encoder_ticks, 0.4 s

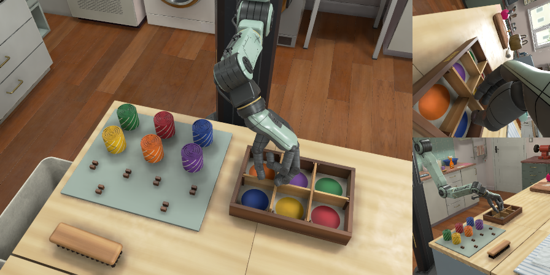R joints 21 21 87 36 -78 -95, 705 -119 80, 46 -21 -87, 42 91 0, 22, tips 19 36 149, 30 77 150, 8 77 150, -14 48 79. Torso joints 747. Camera 1175 -313 801, -64 6 -76, 13 99 -3
2291,2292,3033,2460,1156,972,22,19,36,149,30,77,150,8,77,150,-14,48,79,747

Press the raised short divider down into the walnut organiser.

2289,2290,2987,2465,1194,945,22,19,36,149,31,77,150,8,77,150,-14,48,79,747
